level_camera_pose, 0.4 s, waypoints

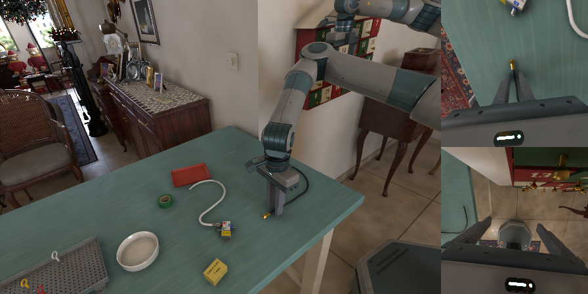R 463 286 994, 0 100 0, 89 0 46, 128. L 123 563 534, 0 100 0, -51 0 86, 24. Camera 580, -5 51 86, 100 9 0
R616572498500600500589500546128 L531641383500600500449500586024

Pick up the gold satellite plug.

L531643383500600500449500586024
